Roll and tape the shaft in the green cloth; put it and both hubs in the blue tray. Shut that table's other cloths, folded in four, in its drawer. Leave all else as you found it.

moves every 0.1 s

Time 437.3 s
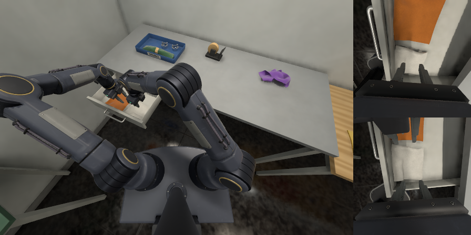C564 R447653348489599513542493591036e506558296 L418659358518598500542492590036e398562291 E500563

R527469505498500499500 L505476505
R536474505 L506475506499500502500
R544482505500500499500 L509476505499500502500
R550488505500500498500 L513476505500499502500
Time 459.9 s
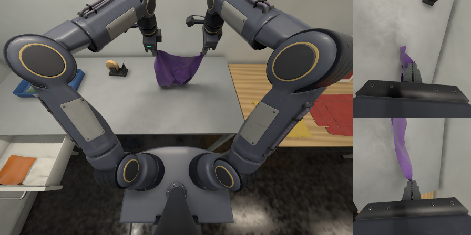C564 R537593382499595530498470595002e562536290 L476594381500595530498470595002e434544298 E500563

R500474491 L497472490
R500475492501500500500 L498473491
R501475493501500500500 L498473493502499500500
R501475493502500500500 L499474493
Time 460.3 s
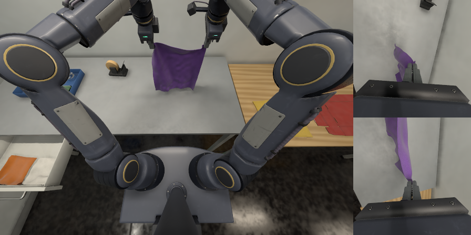C564 R537582379499595532498468595002e563535286 L475583378499595533498467594002e434541293 E500563

R501476493 L499474493502500500500e500498497
R500482495501500500500 L500480494
R500488497501500500500 L499487496501500501500
R500494498
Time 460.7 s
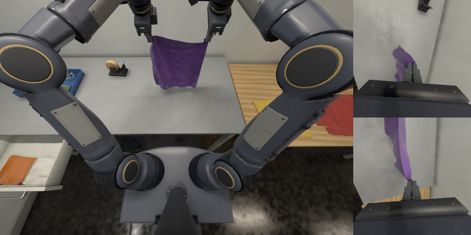C564 R537576377499594534498466594002e563534284 L475575376499594534498466594002e434540292 E500563

hold
R500499499
hold
L500499499
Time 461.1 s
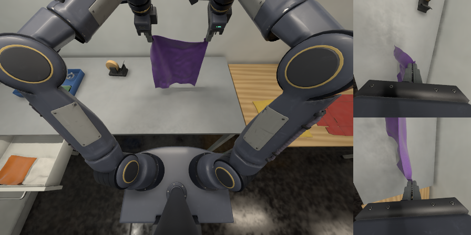C564 R537575377499594534498466594002e563534284 L475576376499594534498466594002e434540292 E500563

hold
hold
hold
hold
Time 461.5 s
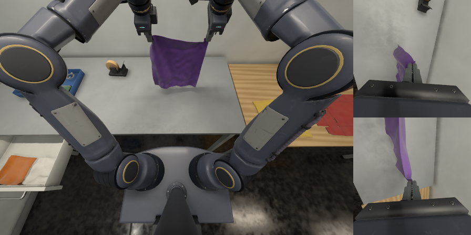C564 R537576377499594534498466594002e563534284 L475575376499594534498466594002e434540292 E500563

hold
hold
hold
hold
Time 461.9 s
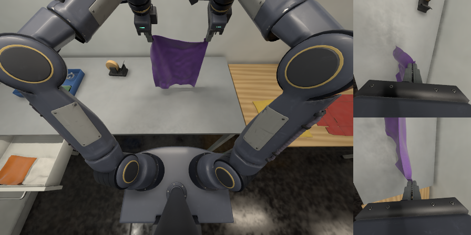C564 R537576377499594534498466594002e563534284 L475575376499594534498466594002e434540292 E500563

hold
hold
hold
hold
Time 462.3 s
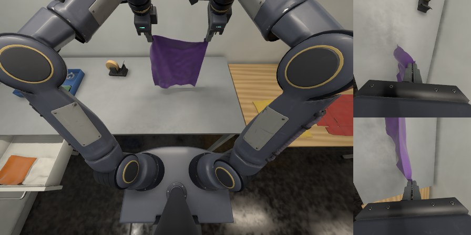C564 R537576377499594534498466594002e563534284 L475575376499594534498466594002e434540292 E500563

hold
hold
hold
hold
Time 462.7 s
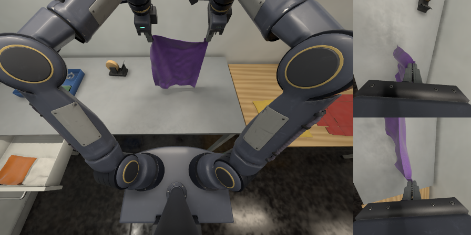C564 R537576377499594534498466594002e563534284 L475575376499594534498466594002e434540292 E500563

hold
hold
hold
hold
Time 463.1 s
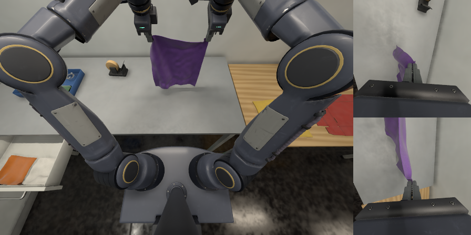C564 R537576377499594534498466594002e563534284 L475575376499594534498466594002e434540292 E500563

hold
hold
hold
hold
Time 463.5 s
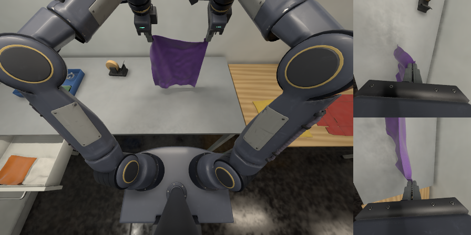C564 R537576377499594534498466594002e563534284 L475575376499594534498466594002e434540292 E500563

hold
hold
hold
hold
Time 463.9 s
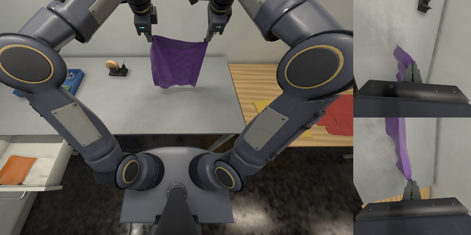C564 R537576377499594534498466594002e563534284 L475575376499594534498466594002e434540292 E500563

hold
hold
hold
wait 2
R500499504502500500500 L499501503502500500500
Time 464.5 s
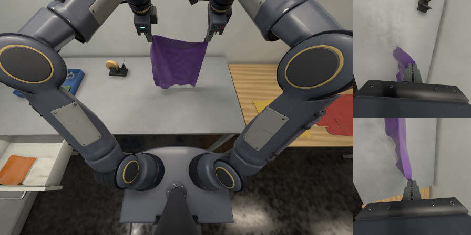C564 R537576377499594534498466594002e563534284 L475575376499594534498466594002e434540292 E500563

R499500510504500500500 L497502509504500500500
R498501518506500500500 L495505517506500500500
R498502524508500500500 L493506523507500500500
R498503526508500500500 L493508525508500500500
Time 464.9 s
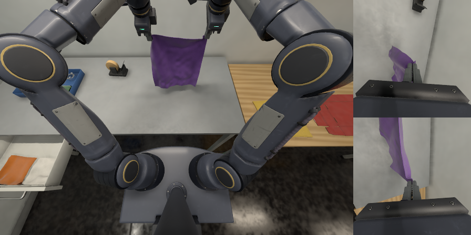C564 R536576385499591541498459591002e562535287 L473578383499591540498460591002e434541293 E500563

R498505524508500500500 L493508524508500500500
R497506520508500500500 L494508520507500500500
R497508516507500500500 L496509516506500500500
R498510512506500500500 L496510513506500500500
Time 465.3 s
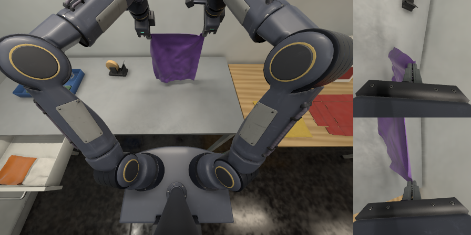C564 R535579394499587550498450587002e560536290 L471581392499587549498451587002e433542295 E500563

R499513509505500500500 L496512511506500500500
R499514502 L496513504
R499515494 L498515497
R500513488499500500500 L499514490
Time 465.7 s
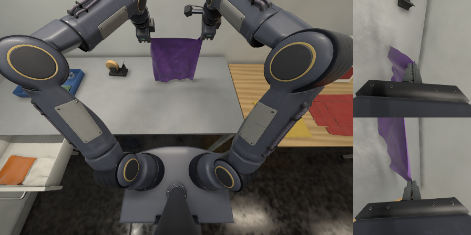C564 R534585395499585553498447584002e561536289 L469587394499584553498447584002e431542294 E500563

R501511485498500500500 L500513486499500500500
R501511482497500500500 L500511483498500500500
R501511479497500500500 L500510480497500500500
R501510473496500500500 L500510474496500500500
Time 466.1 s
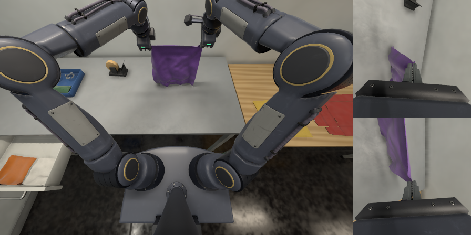C564 R535590389499586550498450586002e563534285 L469593388499586551498449586002e429541290 E500563

R501509469495500500500 L501510470494500499500
R501510466494500500500 L501510467494500500500
R500511466494500500500 L501510466494500500500
R500511467494500500500 L501511466494500500500
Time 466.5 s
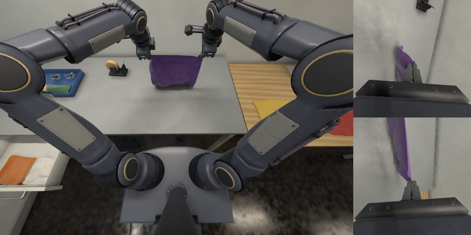C564 R535595376499590544498456590002e566532278 L469597376499589545498455589002e427538284 E500563

R501512468494500500500 L500513467494500500500
R501513469495500500500 L500514469495500500500
R501515469495500500500 L501515469495500500500
R501514469495500500500 L500514469495500500500
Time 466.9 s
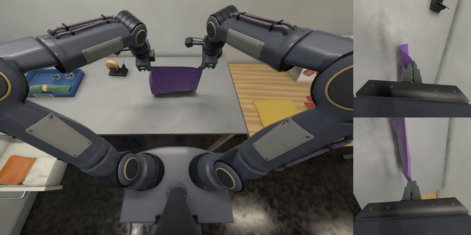C564 R535600363499593537498463593002e570531272 L470603363499592538498462592002e426536277 E500563

R501515468495500500500 L500515468495500500500
R500514470495500500500 L501514469495500500500
R500514471495500499500 L501514470495500500500
R501514473495500499500 L500514472495500500500
